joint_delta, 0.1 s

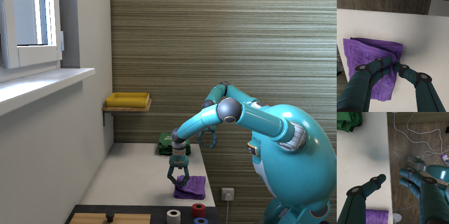R joints 124 91 -95 137 -78 77 69, 363 -240 113, 0 0 -100, -100 -1 0, 29, tips 0 -24 145, 12 22 147, -12 22 147. L joints 136 53 -126 94 -60 55 49, 540 161 55, 0 -1 -100, 100 0 0, 1, tips 0 9 143, 12 -9 145, -12 -9 146. Torso joints 404. Base. Camera 595 1582 702, 0 -98 -21, -100 0 1

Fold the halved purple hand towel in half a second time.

R500500500500500500500501t500500500i500500500m500500500 L496507499497499502491499t500494498i500504499m500506498 B500500500
